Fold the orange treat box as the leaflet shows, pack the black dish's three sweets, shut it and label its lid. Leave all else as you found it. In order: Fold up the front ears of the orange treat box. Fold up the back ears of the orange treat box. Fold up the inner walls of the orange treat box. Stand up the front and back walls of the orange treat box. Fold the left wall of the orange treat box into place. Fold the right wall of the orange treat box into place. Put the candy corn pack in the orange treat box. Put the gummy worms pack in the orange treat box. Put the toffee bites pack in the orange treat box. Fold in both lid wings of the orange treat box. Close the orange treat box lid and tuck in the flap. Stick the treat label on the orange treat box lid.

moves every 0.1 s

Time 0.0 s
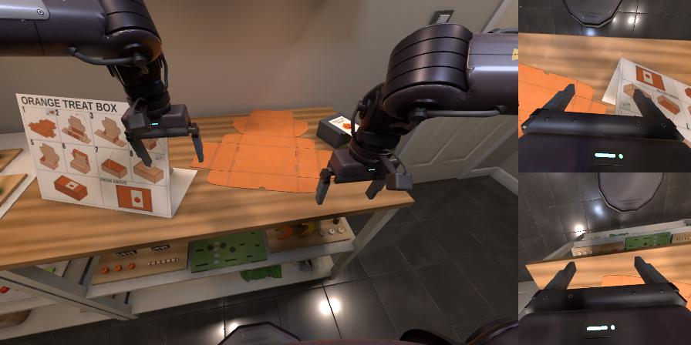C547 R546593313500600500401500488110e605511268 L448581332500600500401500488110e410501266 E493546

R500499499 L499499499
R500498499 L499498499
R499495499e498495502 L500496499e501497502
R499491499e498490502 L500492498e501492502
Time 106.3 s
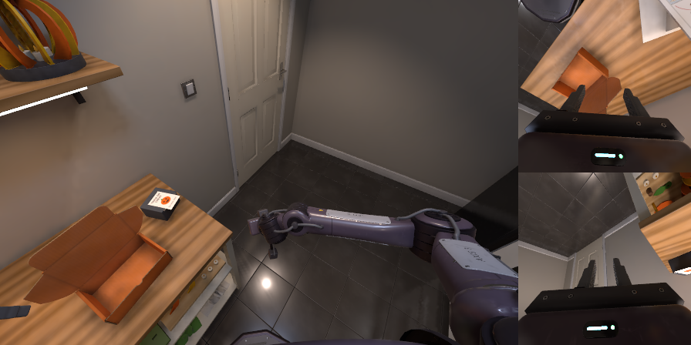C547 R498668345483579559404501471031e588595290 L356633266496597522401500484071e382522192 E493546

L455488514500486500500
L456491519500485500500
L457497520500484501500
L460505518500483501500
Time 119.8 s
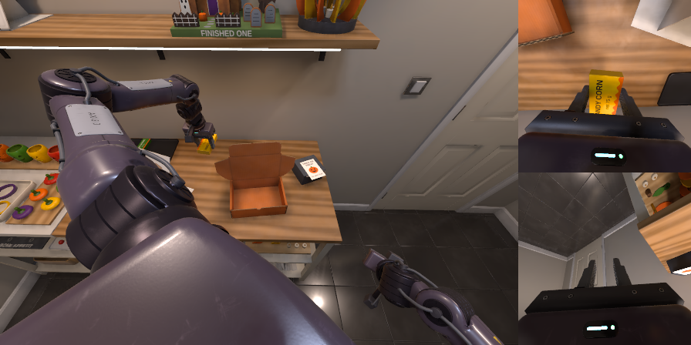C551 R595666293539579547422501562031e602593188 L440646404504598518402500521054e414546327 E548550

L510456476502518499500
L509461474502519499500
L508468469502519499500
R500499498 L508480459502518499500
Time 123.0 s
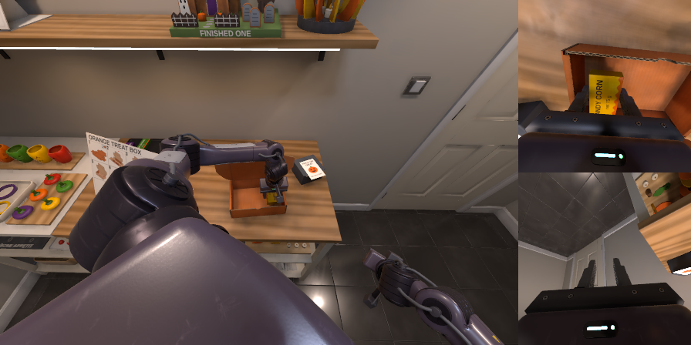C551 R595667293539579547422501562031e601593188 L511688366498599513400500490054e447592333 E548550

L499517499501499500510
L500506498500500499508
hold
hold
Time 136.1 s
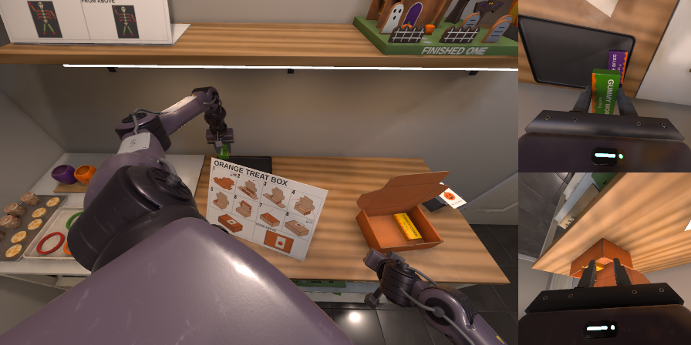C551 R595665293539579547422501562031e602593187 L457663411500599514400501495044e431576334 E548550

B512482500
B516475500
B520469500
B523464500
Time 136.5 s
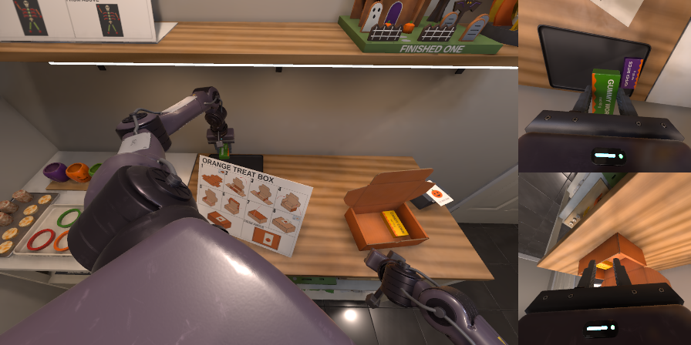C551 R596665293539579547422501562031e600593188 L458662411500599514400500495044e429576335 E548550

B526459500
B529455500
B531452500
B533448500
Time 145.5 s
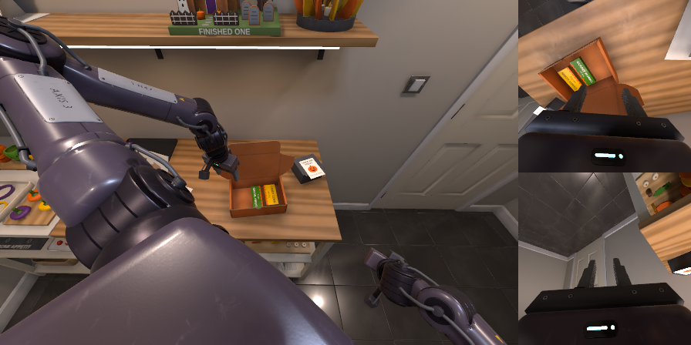C551 R595665293539579547422501562031e602593188 L467644361510598517411501546066e411530320 E548550

L469476498502518499500
L469476499502518499500
L471477502502518500500
L473478506501516500500
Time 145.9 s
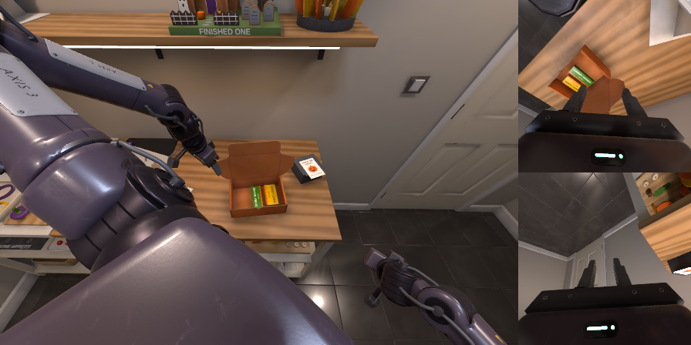C551 R595665293539579547422501562031e602593188 L454634362515598516427500568066e410514308 E548550

L476480517501507500500
L479483529501497500500
L485487540500490500500
L490490547500486500500
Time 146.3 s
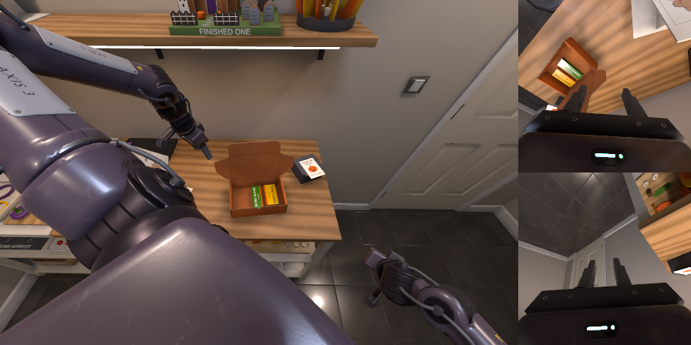C551 R595665294539579547422501562031e602593189 L447628375515597517425500566066e410513307 E548550

L495496549500483500500
L498502547500482500500
L503514538499483501500
L508526528498483501500
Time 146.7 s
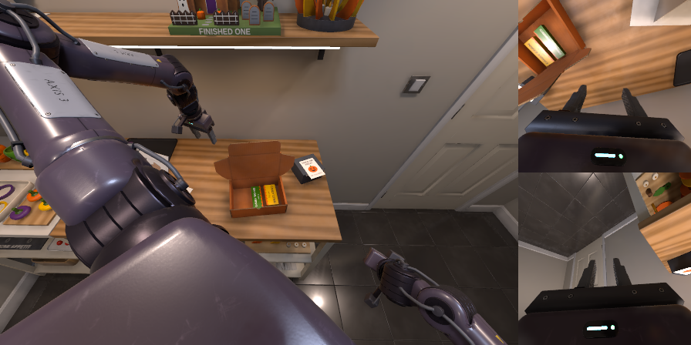C551 R595665293539579547422501562031e602593188 L446629395510598519411501545066e413524319 E548550

L513536522498482501500
L515539521499482501500
L511536517499484501500
L507532513498485501500
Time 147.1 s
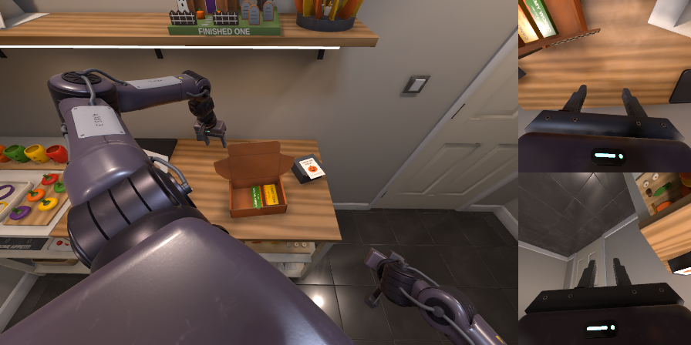C551 R595665293539579547422501562031e601593187 L451646405504598518402501520066e416551330 E548550

L508531511498486500500
L513536513498485500500
L515534514498486501500
L512519508499492501500
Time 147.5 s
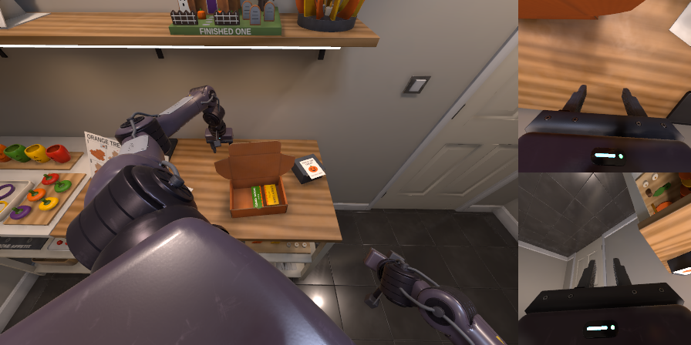C551 R595665293539579547422501562031e602593187 L457663411500599513400501496066e430577334 E548550

hold
L499497499
hold
hold
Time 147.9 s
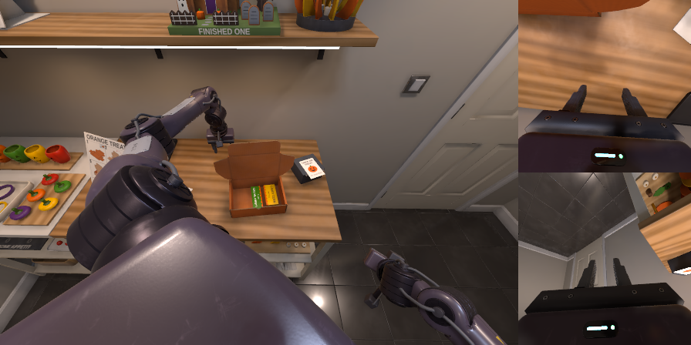C551 R595665293539579547422501562031e602593188 L457662412499599514400500495066e431578334 E548550

hold
B499502500
B496506500
B492512500
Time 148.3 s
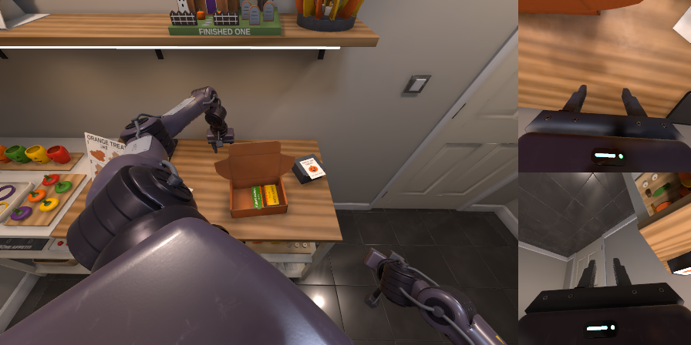C551 R594666293538579547422501562031e600593188 L457662412499599514400500495066e430578334 E548550

B488517500
B484523500
B481528500
B478533500
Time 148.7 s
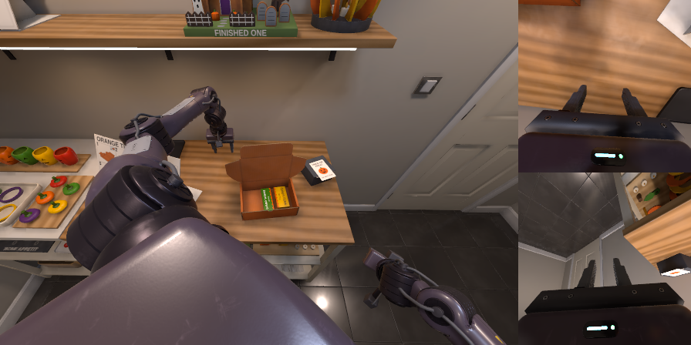C551 R594665293539579547422501562031e603593187 L456662412499599514400500495066e433578334 E548550

B475537500
B472541500
B469544501
B467547501
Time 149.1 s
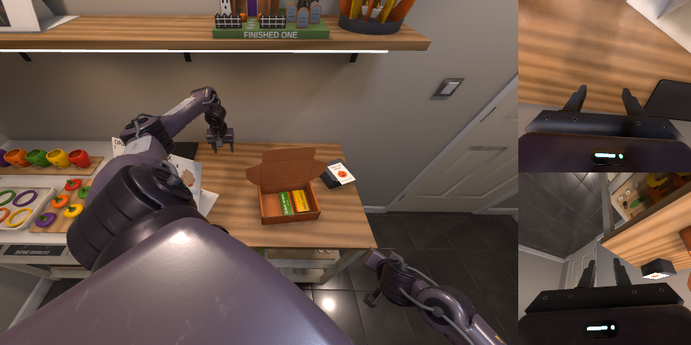C551 R594665293539579547422501562031e604593187 L456663412499599514400500495066e434578333 E548550

B465551500
B464554500
B463555500
B461556500
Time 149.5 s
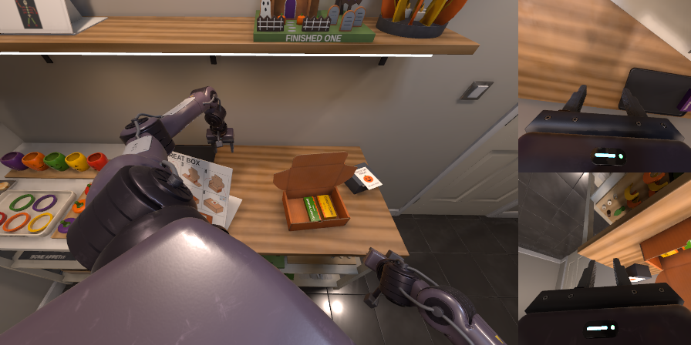C551 R595665293539579547422501562031e601593188 L457662412500599514400500495066e431578334 E548550

B460558500
B460558500
B461557501
B461557501
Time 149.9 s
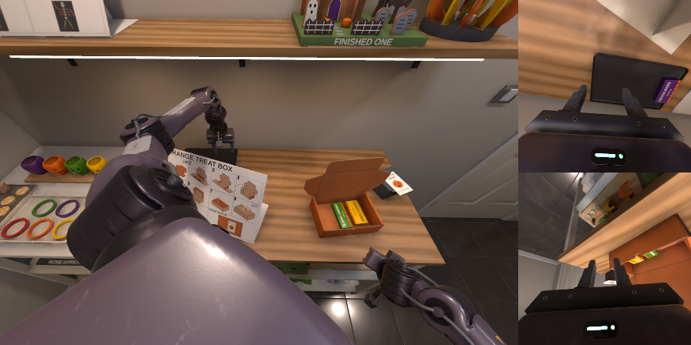C551 R595665293539579547422501562031e606593187 L457662412500599514400500495066e435578333 E548550

B462556500
B463554500
B465551500
B467549500
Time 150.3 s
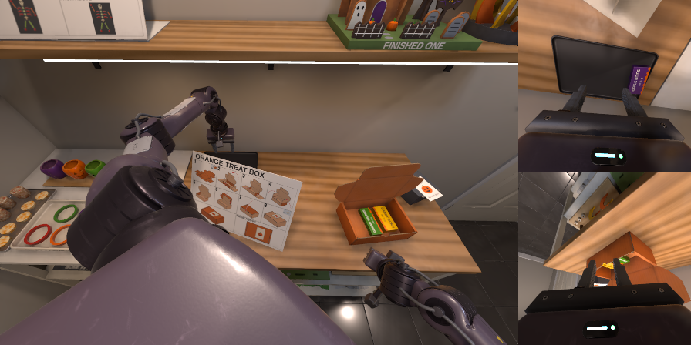C551 R595665293539579547422501562031e605593186 L458663412500599514400500496066e435578333 E548550

B469546500
B471542500
B474538500
B477534500
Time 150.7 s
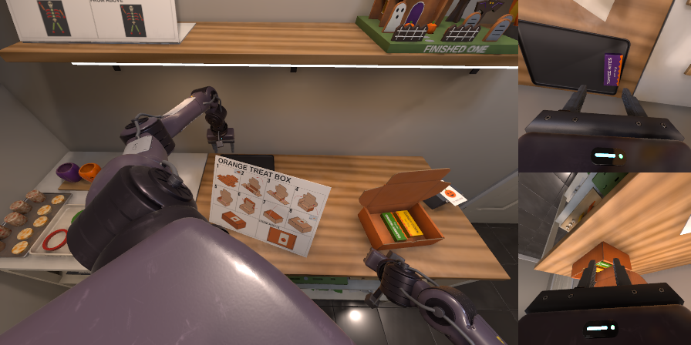C551 R595665293539579547422501562031e605593187 L458663412500599514400500495066e434578334 E548550

B480529500
B483524500
B487519500
B491514500
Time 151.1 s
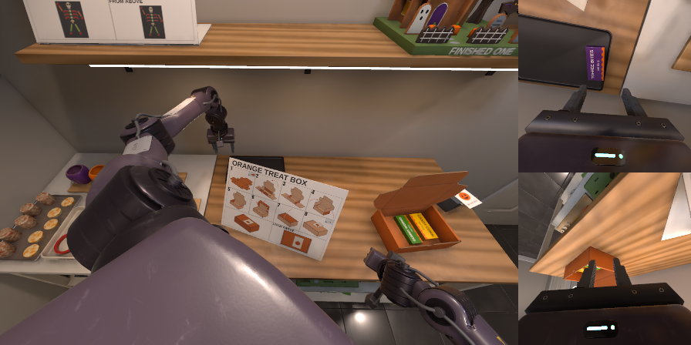C551 R596665293539579547422501562031e603593187 L458662412500599514400500496066e433578334 E548550

B494508500
hold
hold
L502501496500500500496
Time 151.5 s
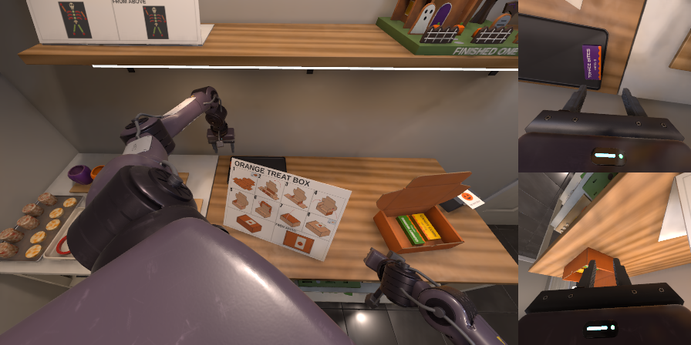C551 R595665293539579547422501562031e602593187 L458662412499599514400500496066e432579334 E548550

L509515494500499500500
L516530492500497500500
L519537491500496500500
L519538492500496500500
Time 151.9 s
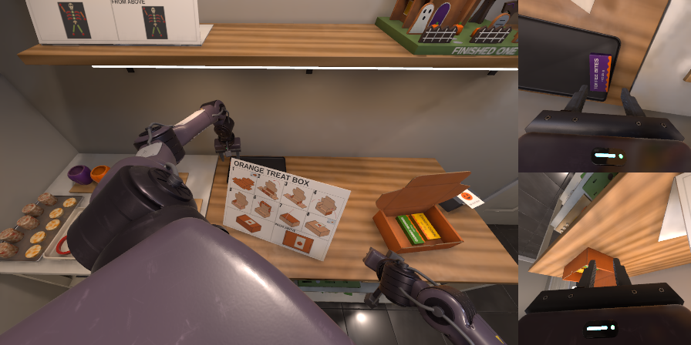C551 R595665293539579547422501562031e602593188 L464676409499599513400500491062e436584334 E548550

L513537493
L507535495
L502526497
L500517497
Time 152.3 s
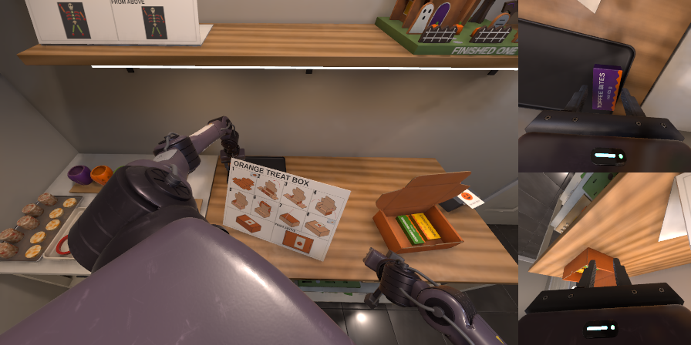C551 R595665293539579547422501562031e601593187 L467690408498599513401500490062e445591333 E548550

L499508498
hold
hold
L499498497501500500496
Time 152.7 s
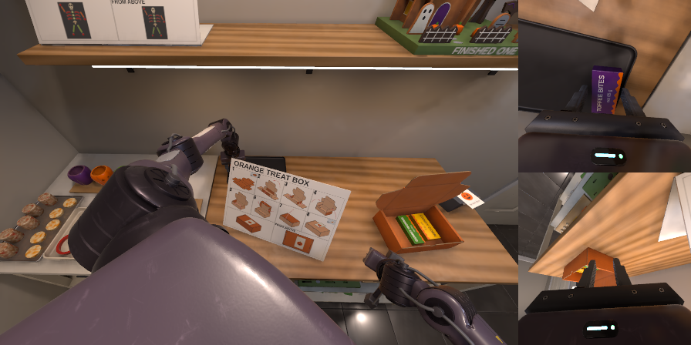C551 R595665293539579547422501562031e601593187 L467692408499599514400500490062e446592333 E548550

hold
L500498498500500500500
hold
hold
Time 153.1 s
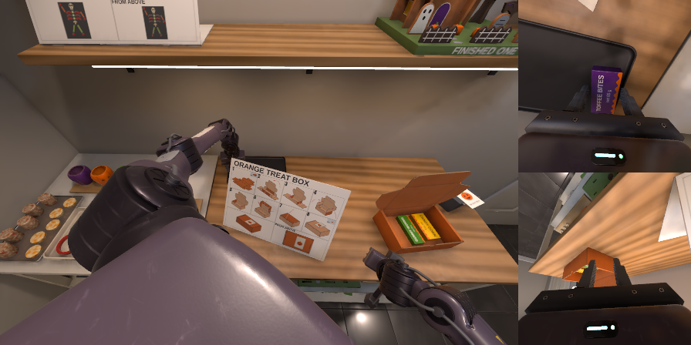C551 R595665293539579547422501562031e601593188 L467692408499599514401500490058e446592333 E548550

L500498498500500500496
hold
L500499497500500500496
L500499497
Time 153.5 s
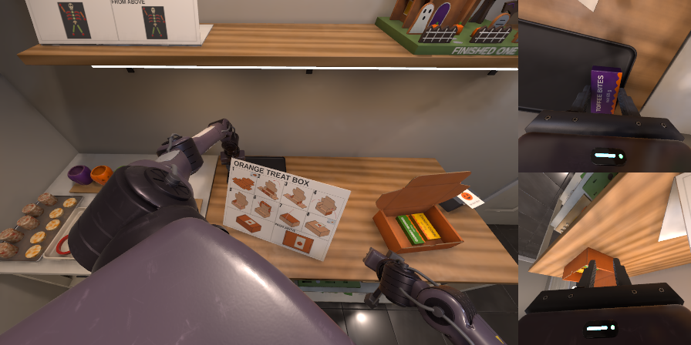C551 R595665293539579547422501562031e601593188 L467692408499599513401500490050e446592333 E548550

L500498498501500500496
hold
L499498498500500500496
hold
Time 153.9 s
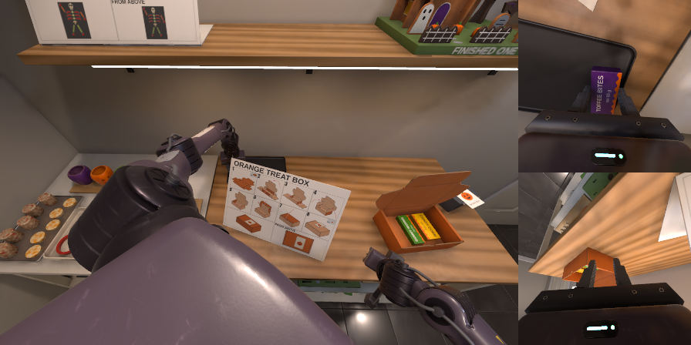C551 R595665293539579547422501562031e601593188 L467692408498599514401500490049e446592333 E548550

hold
hold
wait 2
L500497497
hold
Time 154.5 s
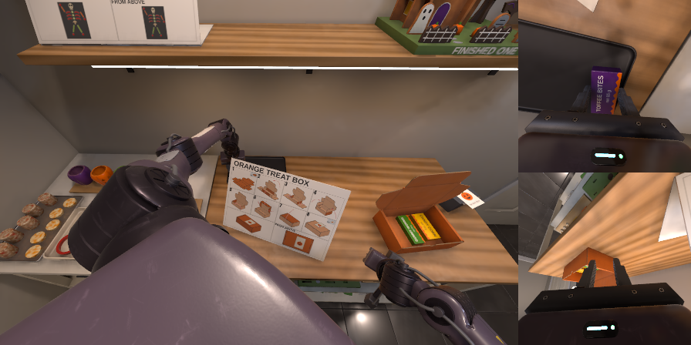C551 R595665293539579547422501562031e601593187 L467692408498599514400500490049e446592333 E548550

hold
hold
L499477498
L497457498
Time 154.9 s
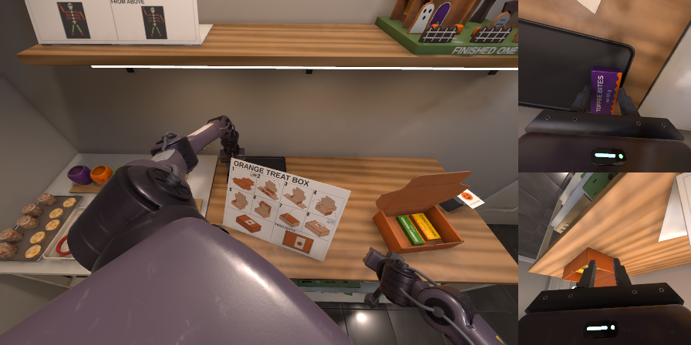C551 R595665293539579547422501562031e601593187 L467688408499599514400500490049e443590333 E548550

L489450500500501500500
L481453502500502500500
L475455505500503500500
L474461506500504500500
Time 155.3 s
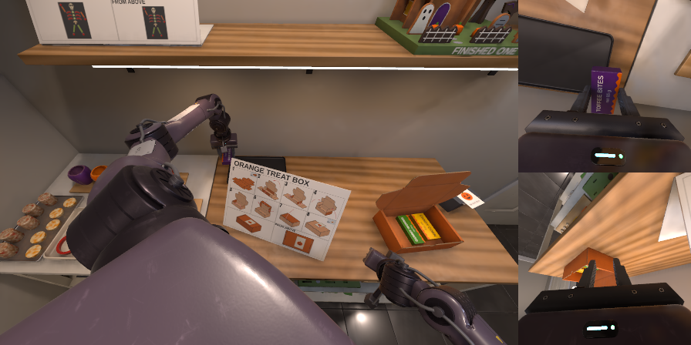C551 R595665293539579547422501562031e602593188 L459666411499599514400500494049e433582334 E548550

L484476504
L495491500
hold
hold
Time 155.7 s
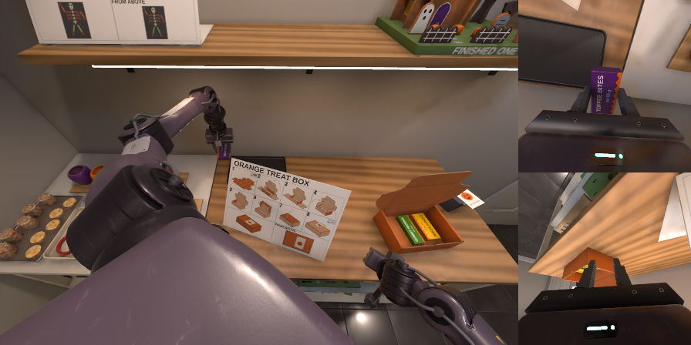C551 R595665293539579547422501562031e602593187 L456662412499599514400500495049e431579334 E548550

hold
hold
L498499498
hold
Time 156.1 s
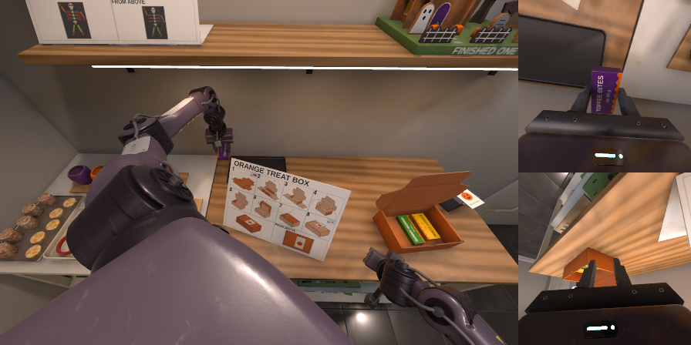C551 R595665293539579547422501562031e602593187 L456662412499599514400500495049e431578334 E548550

hold
hold
B500499500
L500498497 B503495500
B508490500
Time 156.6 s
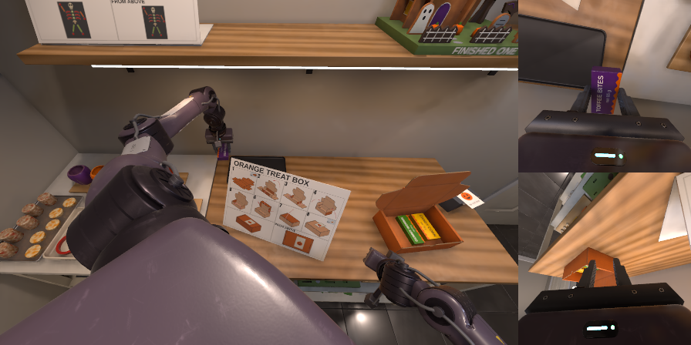C551 R595665293539579547422501562031e602593187 L456663411499599514400500495049e431578333 E548550

B512483500
B516477500
B519472500
B523468500
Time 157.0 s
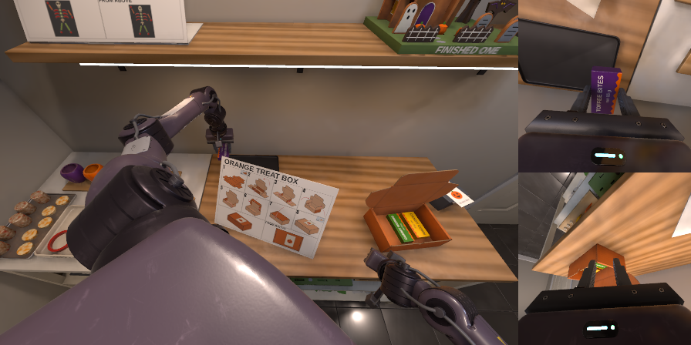C551 R596665293539579547422501562031e605593186 L457662411499599514400500495049e434579333 E548550

B526463500
B529458500
B531454500
B534451500
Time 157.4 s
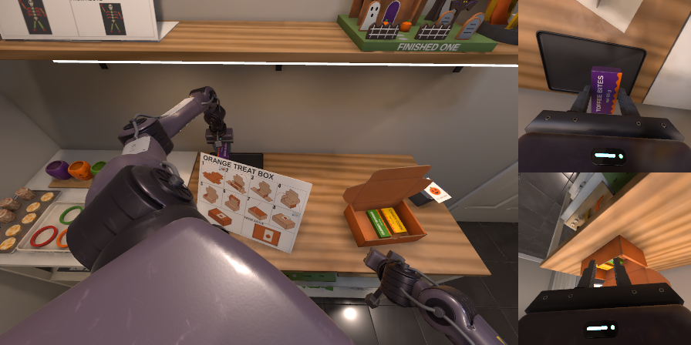C551 R596665293539579547422501562031e603593187 L456663411499599514400500495049e431579333 E548550

B536449500
B538446500
B539444500
B540442501
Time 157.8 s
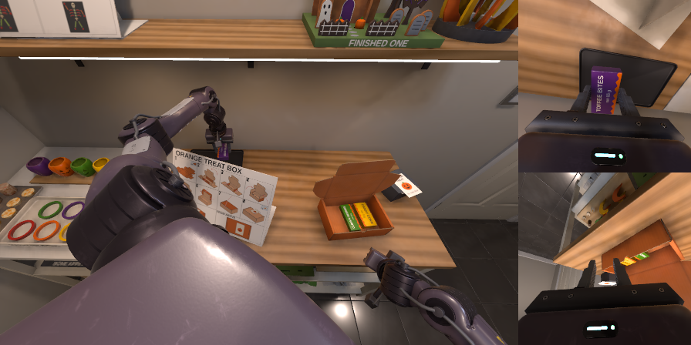C551 R595665293539579547422501562031e606593186 L456662411499599514400500495049e435578333 E548550

B540441501
B540441500
B540442500
B540443500
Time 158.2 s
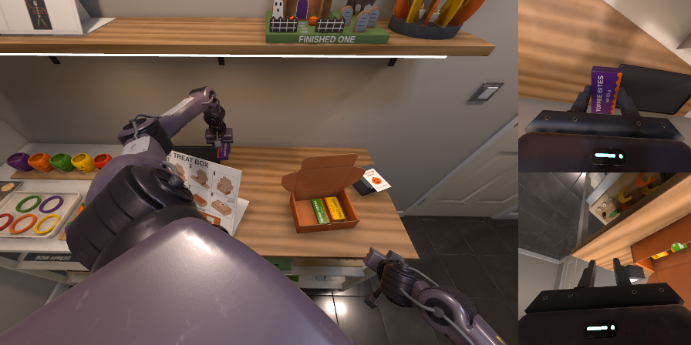C551 R595665293539579547422501562031e601593188 L456662412499599514400500495049e430578334 E548550

B539444500
B538446500
B536448500
B534451500
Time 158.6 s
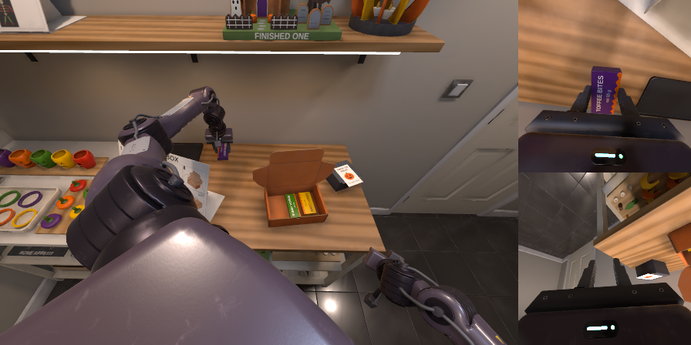C551 R595665293539579547422501562031e604593187 L455662412499599514400500495049e433578333 E548550

B531455500
B529459500
B526463500
B522468500
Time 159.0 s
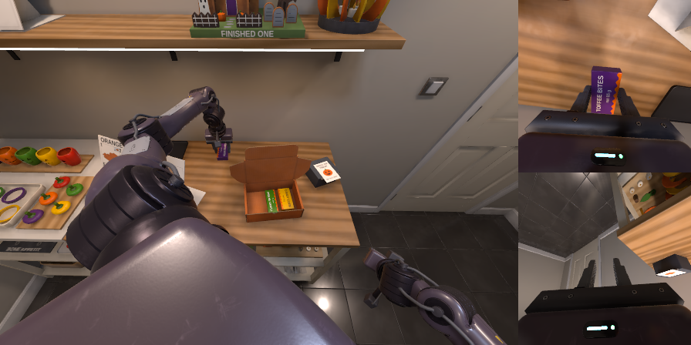C551 R594665293539579547422501562031e601593188 L455662412499599514400500495049e430578334 E548550

B519473500
B515478500
B511484501
B507489500
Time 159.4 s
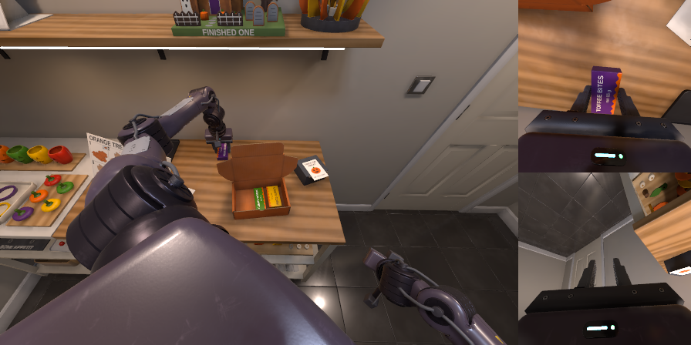C551 R594665293538579547422501562031e600593188 L455662412499599514400499495049e429578334 E548550

B504495500
hold
hold
hold
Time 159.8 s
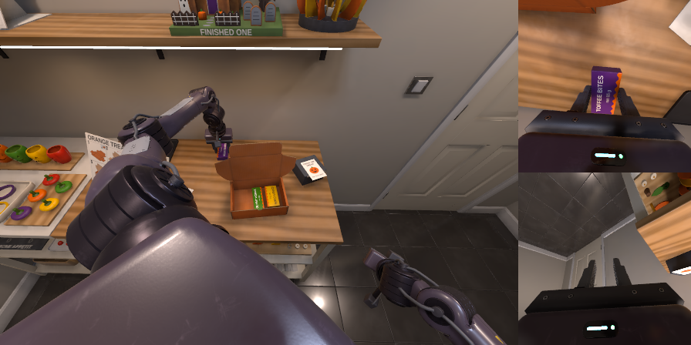C551 R595665293539579547422501562031e601593188 L455662412499599514400500495049e430578334 E548550

hold
hold
hold
hold
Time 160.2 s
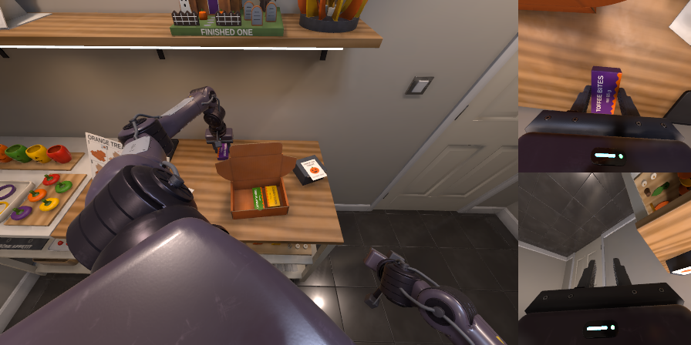C551 R595665293539579547422501562031e602593187 L456662411499599514400500495049e431578334 E548550

hold
hold
L494480489502508500500
L489461480503515499500
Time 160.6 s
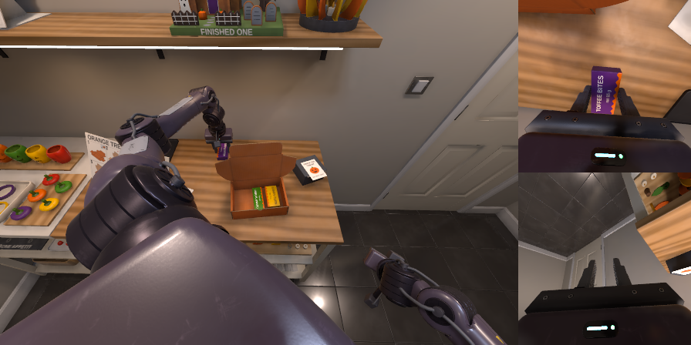C551 R595665293539579547422501562031e601593187 L455660410500599515400500500049e426576332 E548550

L488456477503517499500e463435490
L491461478502516499500e479418494
L492463477502516500500e492418491
L491460475502517499500e495428482
